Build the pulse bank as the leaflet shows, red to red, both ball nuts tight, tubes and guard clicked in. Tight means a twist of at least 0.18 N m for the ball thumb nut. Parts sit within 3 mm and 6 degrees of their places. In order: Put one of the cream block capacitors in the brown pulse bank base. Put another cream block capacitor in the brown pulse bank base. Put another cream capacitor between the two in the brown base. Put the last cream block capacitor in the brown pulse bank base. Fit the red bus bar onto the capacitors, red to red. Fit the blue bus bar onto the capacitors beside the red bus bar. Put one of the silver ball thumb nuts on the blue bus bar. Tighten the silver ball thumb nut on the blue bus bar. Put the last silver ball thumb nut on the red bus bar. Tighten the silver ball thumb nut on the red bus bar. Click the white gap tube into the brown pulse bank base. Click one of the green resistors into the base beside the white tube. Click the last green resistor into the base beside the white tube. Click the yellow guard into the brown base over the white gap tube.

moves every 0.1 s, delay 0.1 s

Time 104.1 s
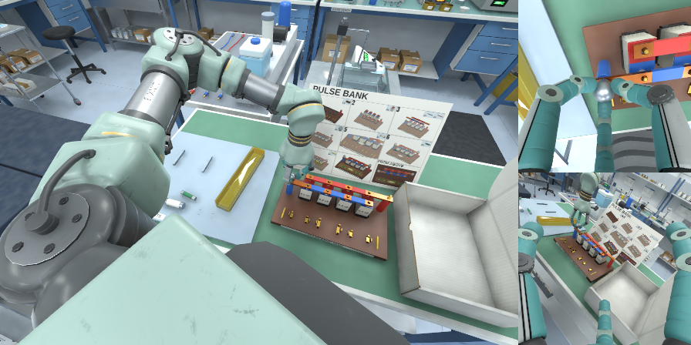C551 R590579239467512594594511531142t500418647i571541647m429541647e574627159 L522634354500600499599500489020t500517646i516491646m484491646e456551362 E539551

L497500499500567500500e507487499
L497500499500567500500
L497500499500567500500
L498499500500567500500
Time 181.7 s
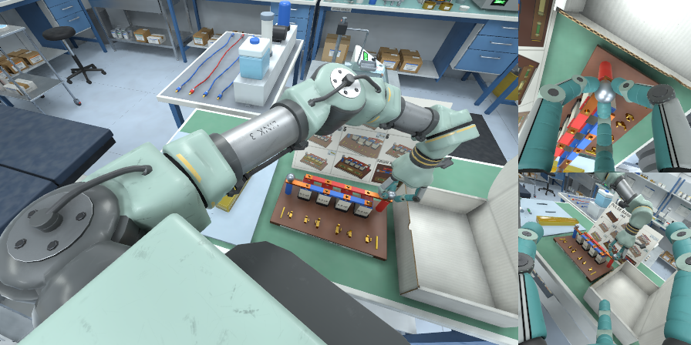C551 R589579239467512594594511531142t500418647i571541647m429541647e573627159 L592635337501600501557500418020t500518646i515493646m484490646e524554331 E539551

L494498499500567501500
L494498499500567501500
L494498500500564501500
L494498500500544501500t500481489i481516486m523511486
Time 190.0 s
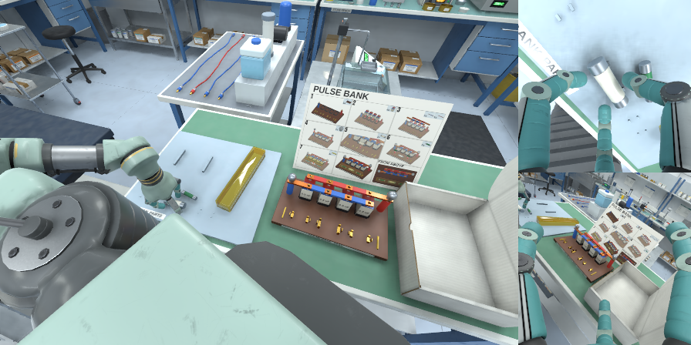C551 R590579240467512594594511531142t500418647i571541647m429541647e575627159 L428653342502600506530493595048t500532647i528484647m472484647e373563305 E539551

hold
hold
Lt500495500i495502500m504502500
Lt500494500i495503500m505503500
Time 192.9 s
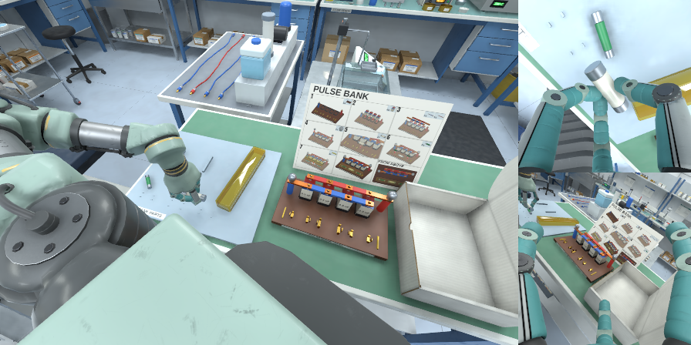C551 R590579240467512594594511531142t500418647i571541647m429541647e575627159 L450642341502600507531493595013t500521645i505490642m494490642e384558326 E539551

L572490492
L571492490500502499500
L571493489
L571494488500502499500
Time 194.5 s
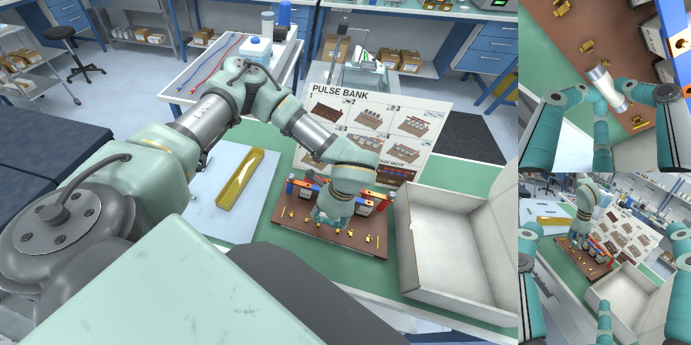C551 R590578239467512594594511531142t500418647i571541647m429541647e574627159 L545642322503600506537494593013t500521645i505490642m494490642e488563356 E539551

hold
L499500500
hold
hold
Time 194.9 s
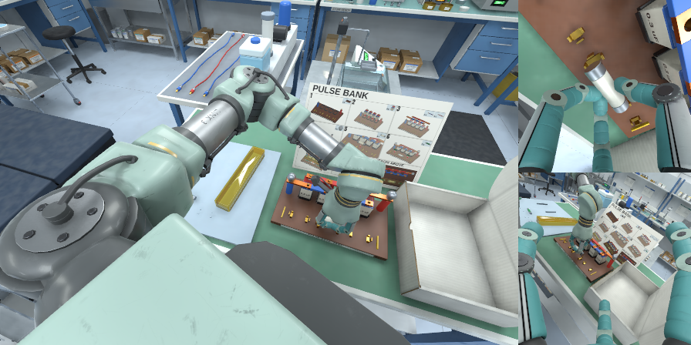C551 R590578239467512594594511531142t500418647i571541647m429541647e575627159 L548646321504600506537493593013t500521645i505490642m494490642e491565355 E539551

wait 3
L498499500
hold
L498499500
hold
hold
L498502500500501499500
L497505500
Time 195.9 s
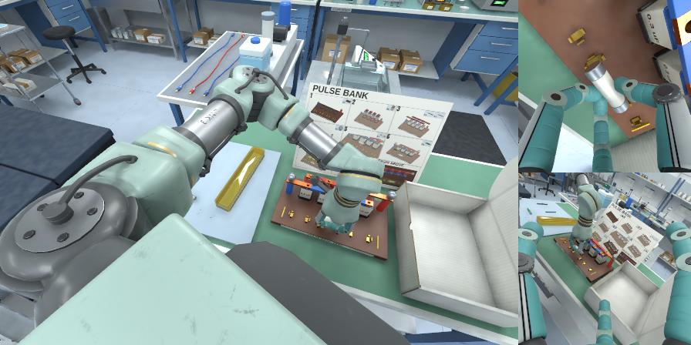C551 R590578239467512594594511531142t500418647i571541647m429541647e575627159 L548646321504600506537493593013t500521645i505490642m494490642e490565355 E539551

L497507499
L498506499
L499506500
L499505500
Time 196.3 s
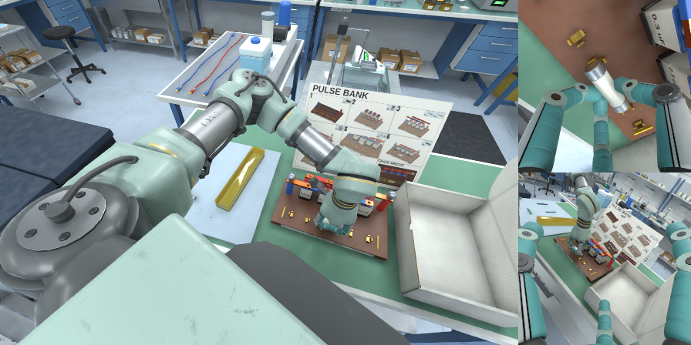C551 R590578239467512594594511531142t500418647i571541647m429541647e575627159 L548648321505600506538493592013t500521645i505490642m494490642e490567355 E539551

L499506500
L499506499
L498506499
L498505500
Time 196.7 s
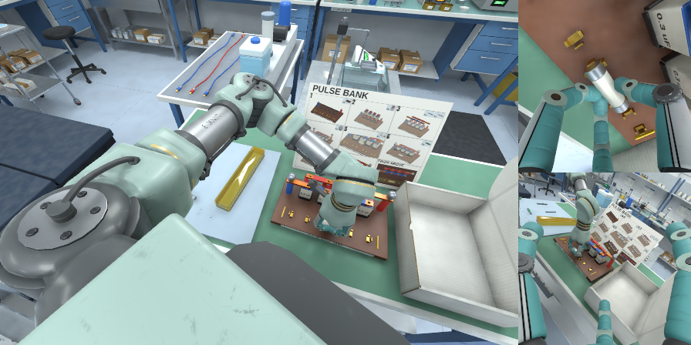C551 R590578239467512594594511531142t500418647i571541647m429541647e575627159 L548651321505600506538493592013t500521645i505490642m494490642e490569354 E539551

L498505500
L498507500
L498509500
L498511500
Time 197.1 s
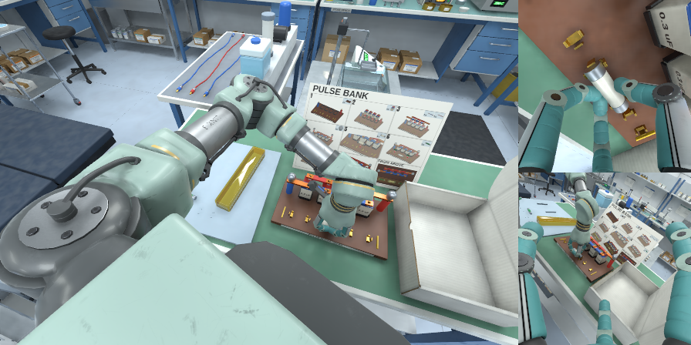C551 R590578239467512594594511531142t500418647i571541647m429541647e575627159 L548652321505600506538492592013t500520645i505490642m494490642e490570355 E539551

hold
L498510500
L498507500m529524470
L498504500
L498501500
L498498500
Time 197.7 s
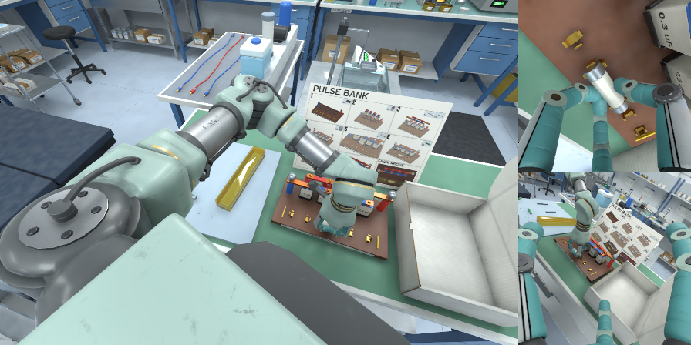C551 R590578240467512594594511531142t500418647i571541647m429541647e575627160 L549652321505600506538492592013t500520644i505490642m495490642e491570355 E539551

hold
Lt500467479m529524469
hold
hold
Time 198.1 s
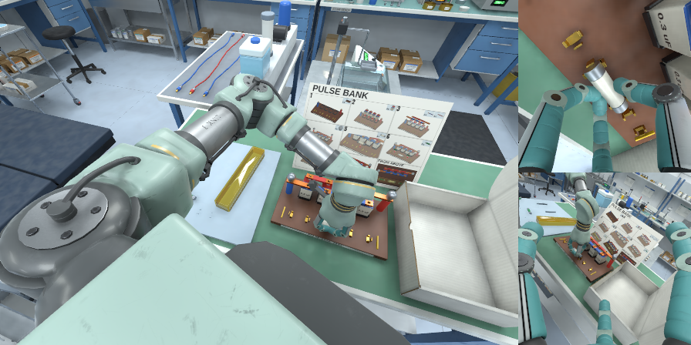C551 R590578239467512594594511531142t500418647i571541647m429541647e575627159 L548651321505600506538493592012t500520644i504490642m495490642e490570354 E539551

hold
Li471524468m528523469
Lt500476487i480518480m520518481
Lt500494497i501506497m499506497
Lt500508502i518496504m482496504
Lt500510502i521495504m480495504
L499498500t500510502i522495505m481493505
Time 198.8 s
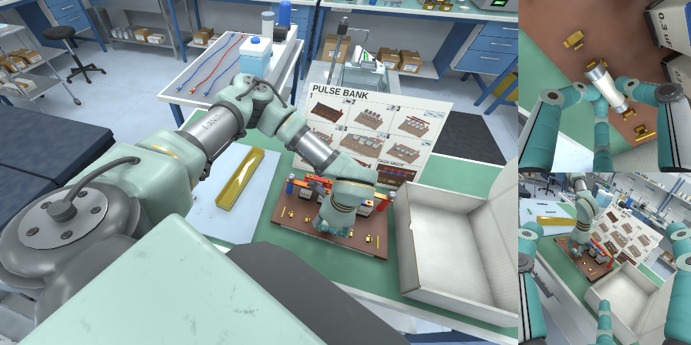C551 R590578239467512594594511531142t500418647i571541647m429541647e575627159 L548651321505600506538493592021t500524645i511489643m488489643e490570354 E539551

L499497501t500506501i514496502m489496502
Lt500501500i509498502m496499501
L498497500m499501500
Li503501501m501501500
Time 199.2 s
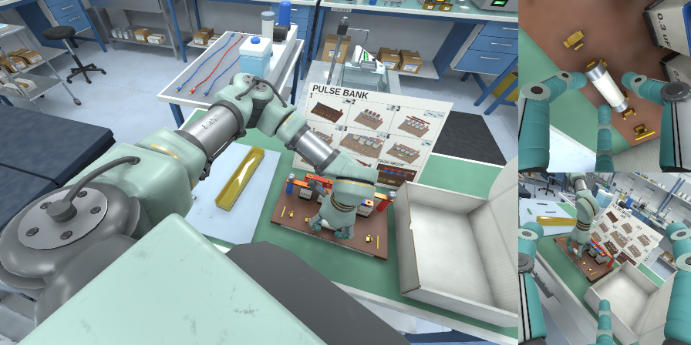C551 R590578239467512594594511531142t500418647i571541647m429541647e574627159 L548651321504600506538493592048t500531647i528483647m473484646e490569354 E539551

Lt500499500i501502500
Li500502500
Li499502500
L499497500
L499488500i498502499e501490501
L498477501t500496500i495503499m503502500e499482503
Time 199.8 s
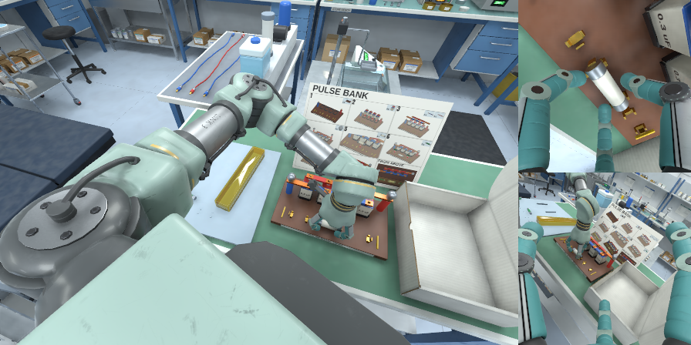C551 R590578239467512594594511531142t500418647i571541647m429541647e575627159 L548650321504600506538493592046t500530646i529484647m474485646e490569355 E539551

L492466504500502499500i494503499m504502500e492475506
L483461510501503499500t500496500i495502500e481470510
L467461519502505498500t500497499i495502499m504502499
L454466527503506497500t500486495i483509492m517510492
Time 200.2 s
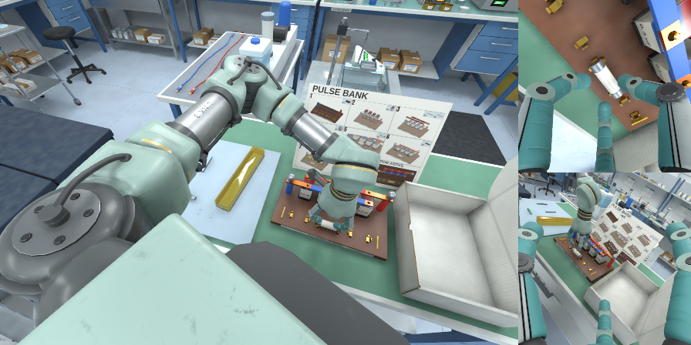C551 R590579239467512594594511531142t500418647i571541647m429541647e574627159 L544639323506600506540492591036t500526646i523487647m477487646e487561357 E539551

L442474532504507497500t500496499i494503498m505503498
L437481534505508497500t500490496i487507494m512507494
L435487533506508498500t500508503i508495504m491495504
L434491531507509499500
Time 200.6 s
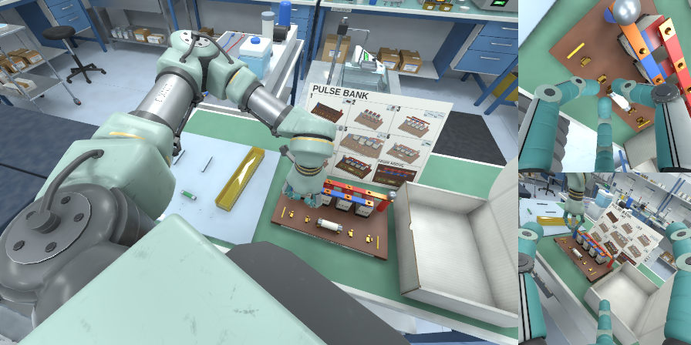C551 R590578239467512594594511531142t500418647i571541647m429541647e575627159 L525630335511599511548485587013t500516643i512493642m488493642e464552362 E539551

L434495530508509500500e422489491
L433497529509510502500t500503501
L432498527508510504500
L431500525507510505500
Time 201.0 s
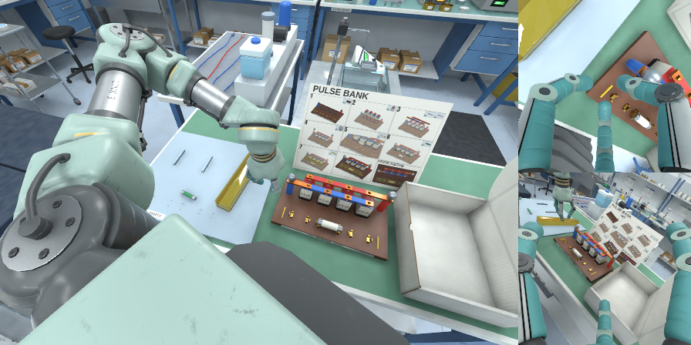C551 R590578239467512594594511531142t500418647i571541647m429541647e575627159 L501628346513597519558477578033t500525646i521488646m479488646e435548359 E539551

L431502523505509507500
L431503521504509508500
L431504520501510509500
L430505518499510509500
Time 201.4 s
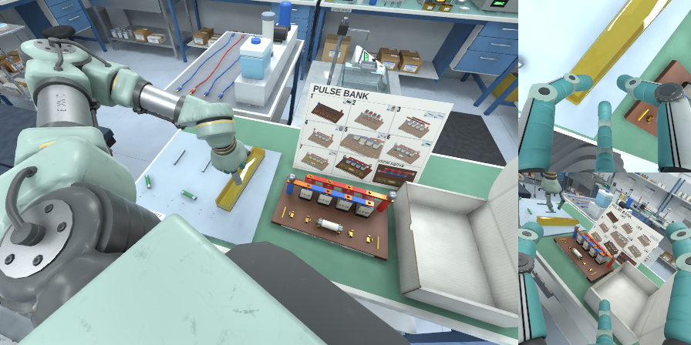C551 R590578239467512594594511531142t500418647i571541647m429541647e575627159 L476629355507597524568478570034t500525647i521488646m479488646e408550348 E539551

L429506517496510509500
L429507515494510508500
L429508513493510506500e462513454
L428509511492510505500e469508457
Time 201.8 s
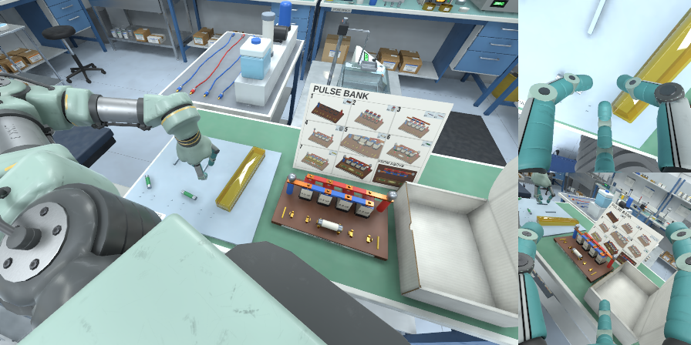C551 R590578240467512594594511531142t500418647i571541647m429541647e575627159 L451632362500598518578488562034t500525647i521488646m479488646e388557330 E539551

L428509509492510504500e474504460
L429510508491510502500e479503465
L430512505492509501500e483504468
L431513504493508500500
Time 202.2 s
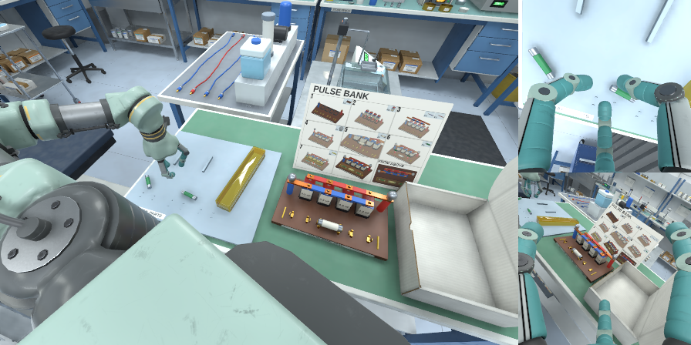C551 R590578240467512594594511531142t500418647i571541647m429541647e575627159 L425636365499600507585497552034t500525647i521488646m479488646e378560315 E539551

L438513501495507500500
L447514500496506500500
L460514499498504500500
L472513498499503500500
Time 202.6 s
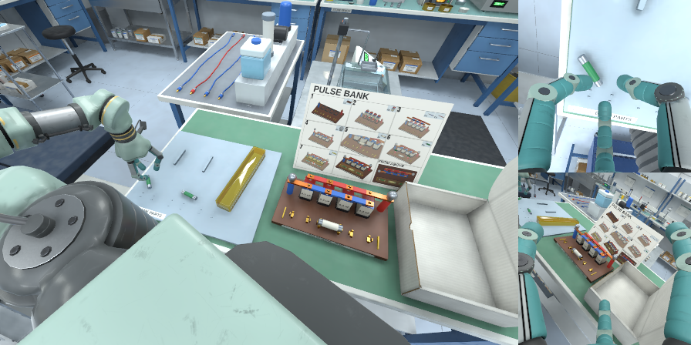C551 R591578240467512594594511531142t500418647i571541647m429541647e576627159 L403642366500600500589500545034t500525647i521488646m479488646e374560307 E539551

L484508498
L493503499500501500500
hold
hold
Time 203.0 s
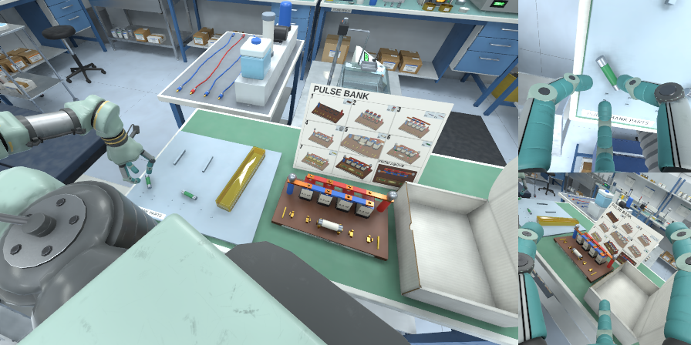C551 R591578240467512594594511531142t500418647i571541647m429541647e576627159 L397645366500600500590500544034t500525647i521488646m479488646e373560306 E539551

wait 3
L502498498
hold
hold
L501498498
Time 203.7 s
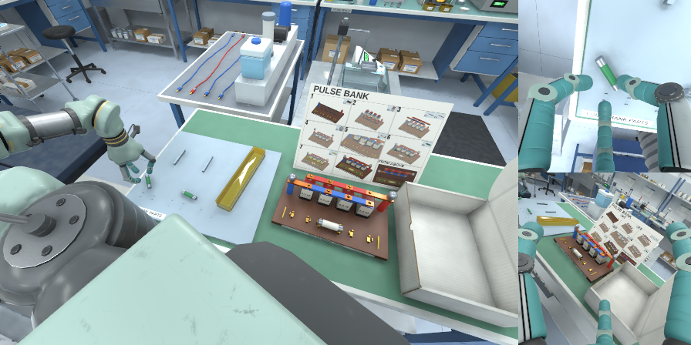C551 R590578240467512594594511531142t500418647i571541647m429541647e576627159 L398645366500600500590500544034t500525647i521488646m479488646e373560306 E539551

hold
hold
hold
L499505498e500504499
L499512498e501507501
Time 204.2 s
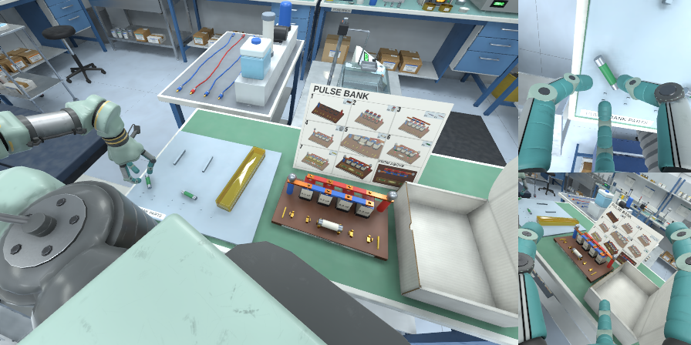C551 R590578240467512594594511531142t500418647i571541647m429541647e576627159 L398645366500600500590500544034t500525647i521488646m479488646e373560306 E539551

L499517498
L499518498
L499516498
L500513498
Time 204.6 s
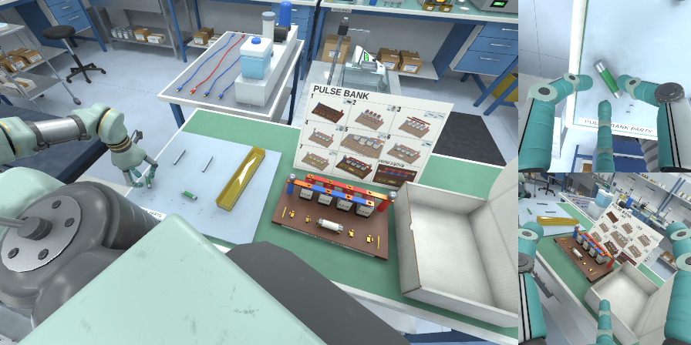C551 R590578240467512594594511531142t500418647i571541647m429541647e576627159 L398651366500600499590500544034t500525647i521488646m479488646e374562307 E539551

L501509499
L500505499
L500502499
hold
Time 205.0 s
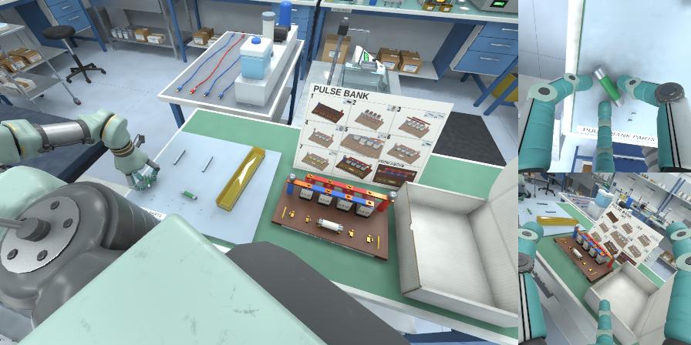C551 R590578240467512594594511531142t500418647i571541647m429541647e576627159 L398655366500600500590500544034t500525647i521488646m479488646e374563308 E539551

hold
Lt500496500i497502500m503501500
Lt500495500m503502500
Lt500495500i496502500m504502500
Lt500495500i496502500m503502500
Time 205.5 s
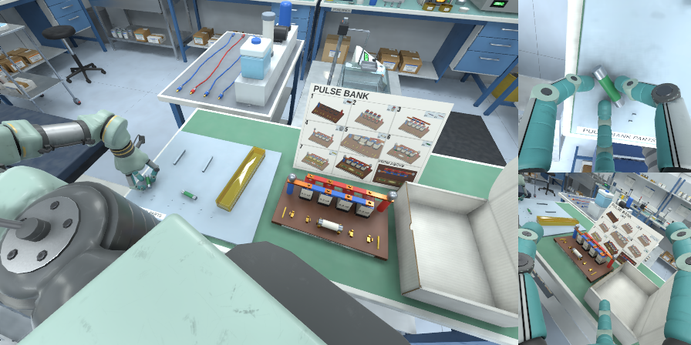C551 R590578240467512594594511531142t500418647i571541647m429541647e576627159 L398655366500600500590500544028t500521647i519489646m481489646e374563308 E539551

Lt500495500i496502500m504502500
Lt500495500i496502500
Lt500501500i496503500m504502500
L500499498500499500500t500501500i496503500m504503500
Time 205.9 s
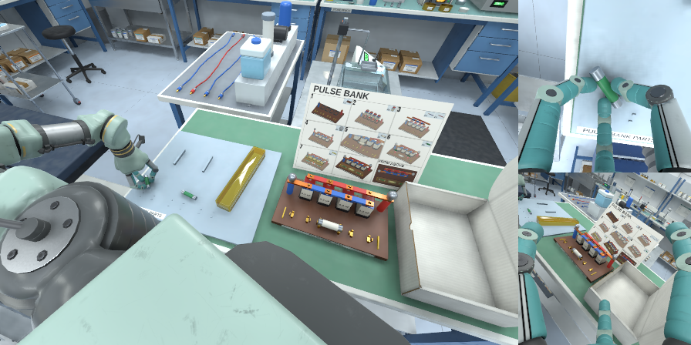C551 R590578240467512594594511531142t500418647i571541647m429541647e576627159 L398655366500600500590500544021t500517647i516490647m484490647e374563308 E539551

Li495504500m504503500
Li499501500m504503500
L500499499m505503499
Lm505504499
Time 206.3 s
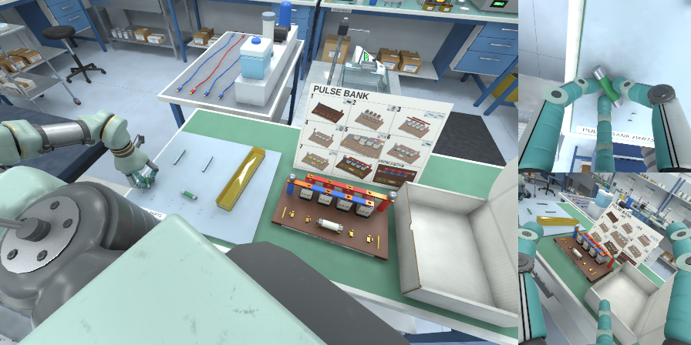C551 R590578240467512594594511531142t500418647i571541647m429541647e576627159 L398655366500600500590500544017t500519647i513492647m487492647e374563308 E539551

Lm506504499
hold
Lm506504499
Lm506504499
Lm506505499
Lt500484492i482511489m518512487
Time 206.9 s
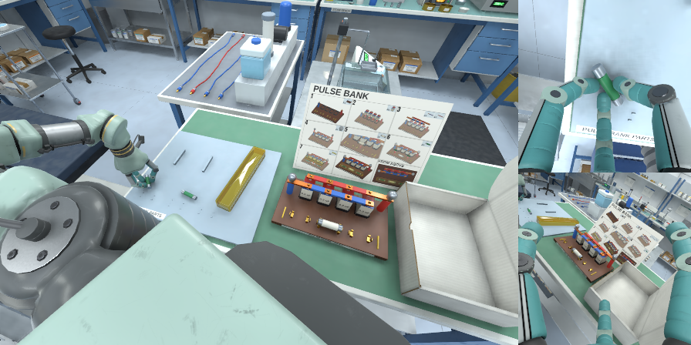C551 R590578240467512594594511531142t500418647i571541647m429541647e576627159 L398655366500600499590500544015t500520648i513492647m491494648e374563309 E539551

Lt500470482i467519473m532520469
Lt500462473i462522459m539525453
Li465521462m536524456
Lt500465475m535524457
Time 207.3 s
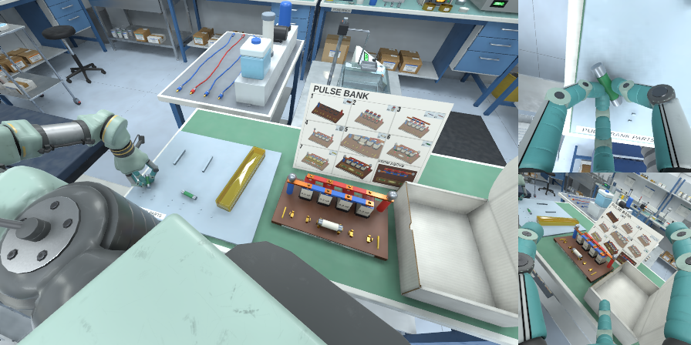C551 R590578240467512594594511531142t500418647i571541647m429541647e576627159 L398655366500600499590500544005t500517646i507495644m497495645e374563308 E539551

hold
hold
L501488498
L505479497
